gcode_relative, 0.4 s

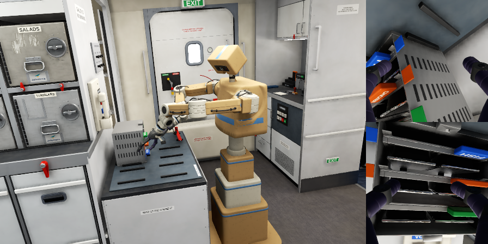R 534 -118 132, 89 15 -43, -20 98 -7, 64, tips 0 -42 146, 0 38 147. L 605 95 128, 59 -21 -78, 64 71 30, 91, tips 0 54 146, 0 -54 147. Base. Camera 560 1518 713, -13 -95 -30, -98 16 -8

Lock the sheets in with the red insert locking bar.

T1 G91 G1 X-39.7 Y-75.7 Z-12.0 A-4.3 B6.0 C14.3 S38.8
T1 M100 (thumb) 0.0 11.1 -1.5
T1 M100 (index) 0.0 -15.2 -3.5
T2 G91 G1 X-0.1 Y-0.8 Z0.2 A0.0 B0.0 C0.0 S90.4
